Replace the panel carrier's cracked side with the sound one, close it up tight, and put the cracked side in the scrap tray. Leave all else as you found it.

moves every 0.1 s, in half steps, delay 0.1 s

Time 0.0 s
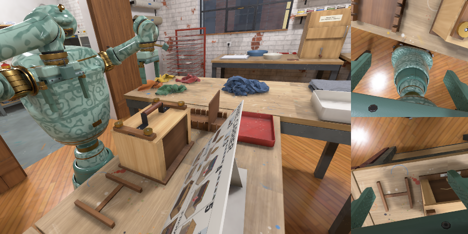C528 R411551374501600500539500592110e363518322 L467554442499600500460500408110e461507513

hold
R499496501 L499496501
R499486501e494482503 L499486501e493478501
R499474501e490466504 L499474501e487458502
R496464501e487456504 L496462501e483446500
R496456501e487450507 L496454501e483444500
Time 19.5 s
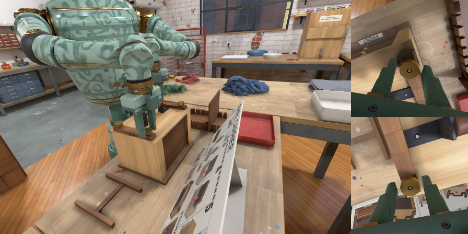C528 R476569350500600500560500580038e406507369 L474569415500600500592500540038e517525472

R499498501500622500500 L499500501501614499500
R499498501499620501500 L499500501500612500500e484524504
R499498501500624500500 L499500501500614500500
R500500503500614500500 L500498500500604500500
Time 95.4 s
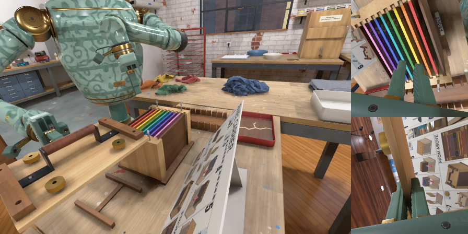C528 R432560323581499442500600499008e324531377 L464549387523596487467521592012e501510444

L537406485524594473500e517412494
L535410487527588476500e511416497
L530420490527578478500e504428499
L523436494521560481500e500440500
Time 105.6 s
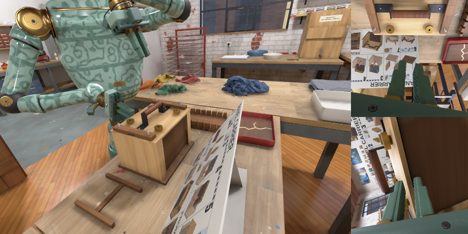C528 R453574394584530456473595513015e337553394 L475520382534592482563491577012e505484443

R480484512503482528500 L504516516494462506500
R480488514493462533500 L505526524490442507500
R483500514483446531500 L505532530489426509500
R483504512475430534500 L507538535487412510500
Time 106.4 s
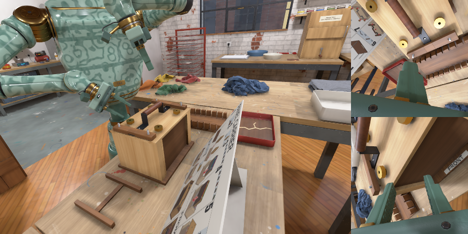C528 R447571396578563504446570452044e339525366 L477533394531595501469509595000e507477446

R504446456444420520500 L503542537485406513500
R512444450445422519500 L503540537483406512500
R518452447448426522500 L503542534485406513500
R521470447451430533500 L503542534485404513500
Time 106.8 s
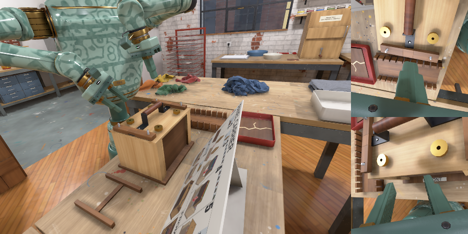C528 R448561387561578515479534408044e350495354 L478542401520598508415513551000e512475451

R522492452455434546500e616408507 L503542534485404513500e532516534
R519512457461442557500e630446518 L505542532485406513500
R518524467468452561500e628486524 L503542531486410511500
R515522476477462553500e611516524 L503544525487418510500
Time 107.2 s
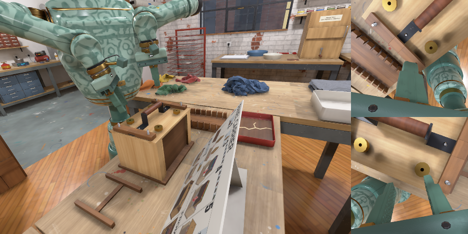C528 R452561377524597508516504401044e372476354 L478551408506600506402506483000e519478458

R508518486483476537500e579520522 L502548521489436509500
R503512491490488521500e543510514 L499548513493462504500
L497546506
L500540500500498500500
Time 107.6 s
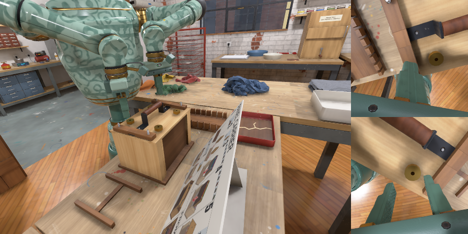C528 R454564375500600501531501405044e389479358 L479561412500600500416500446000e523482463

L503534500
L507524501
L510516504
L510512504
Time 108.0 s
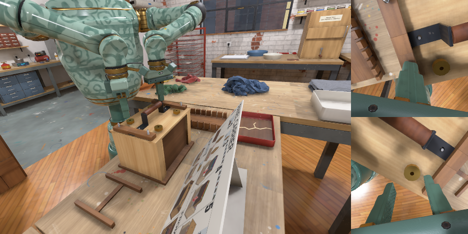C528 R454564375500600500530500405044e390479358 L480568412500600501416500446000e523487463

L509510503
L507506501
hold
hold
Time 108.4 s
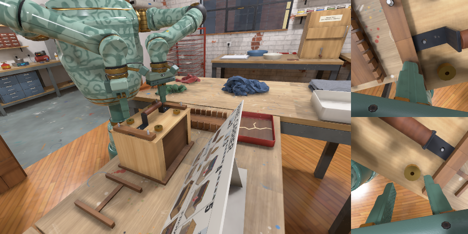C528 R454564375500600500530500405044e390479358 L481570412500600501416500446000e524489464

hold
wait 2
L501478501
L506460500501498501540
L521462498510496507540
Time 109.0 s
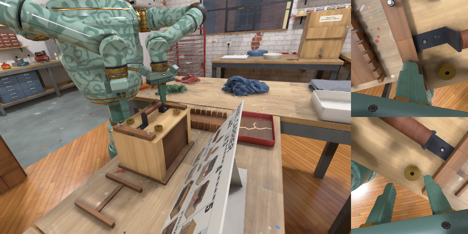C528 R454564375500600500530500405044e390479358 L482568412500600501416500446000e524488465

L537476494517492514540
L544488475514484511510
L542500454507476504500
L535506430497470494500
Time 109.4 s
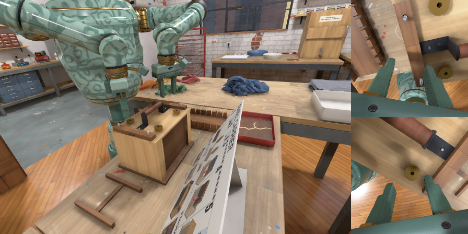C528 R454564375500600500530500405044e390479358 L488563410493599509420499440044e524485465

L526506416489466489500
L519504423486468486500
L515504442487476487500
L508502469493486493500
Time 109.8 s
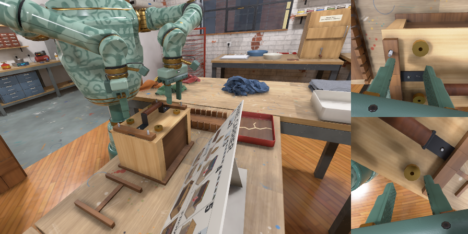C528 R454564375500600500530500405044e390479358 L494564394497600503435500424044e519486457

L504500490
L500500500
hold
hold
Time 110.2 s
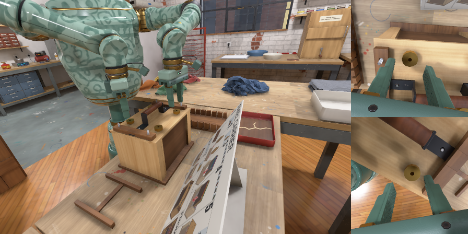C528 R454564375500600500530500405044e390479358 L496564390499600500440500420044e517487455

hold
R503508500500512500500 L500516500499484499500
R506516497500524500500 L501534499499470499500
R508524494499528501500 L500542500500476500500
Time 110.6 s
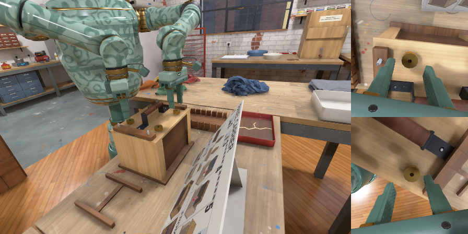C528 R455565375500600501525501403044e390479358 L496567390500600500446500416044e517487455

R510528496497526500500 L500536500500488500500
R506528500499516499500 L500522500
R500526500 L499508501500500500472
R499516501500502500500 L499498501
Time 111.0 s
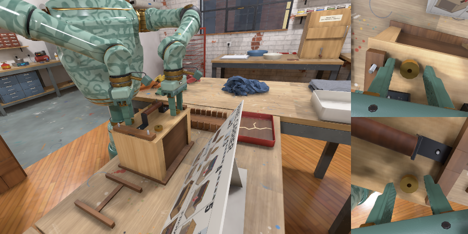C528 R456571374500600500510500401044e393482359 L496573390500600500454500411044e516491454

hold
hold
R499498501500500500472
hold
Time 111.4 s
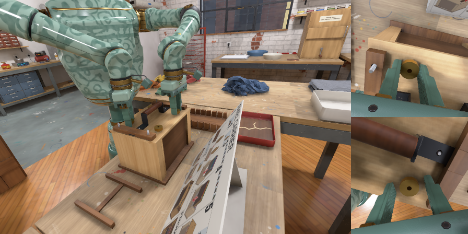C528 R456573374500600500510500400041e393484359 L496573390500600500453500412026e516491454

hold
hold
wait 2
R500480500 L500480500
R500460500 L500460500499496499500
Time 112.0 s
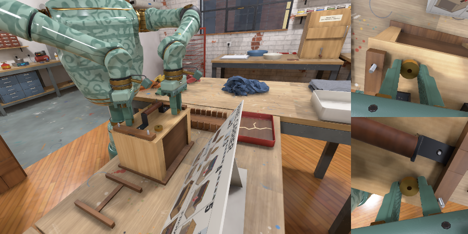C528 R456573374500600500509500400026e393484359 L496573390500600500453500412026e516491454

R499446499e492460500 L500446503499486499500e506480503
R494444497 L502444510500476500500e507460510
R487452485500502500500 L509452520500472503500e512452517
R477466472 L516466532500470503500
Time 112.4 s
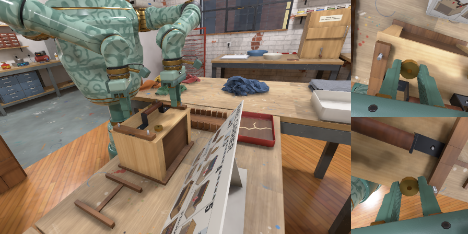C528 R456563373500600500509500400026e391477359 L496563390501600499462500408026e517485455

R468476464500502500500 L520476542500470500500
R467482462 L523482545500472500500
R474492472500502500500 L519492535501480501500
R484500482 L512500522501488501500
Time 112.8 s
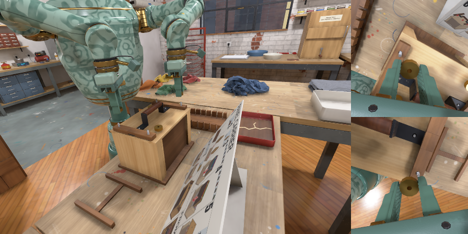C528 R450557366500600500508500400026e383474357 L500558398500600499482499402026e522478463

L504502510
hold
R500500500
hold
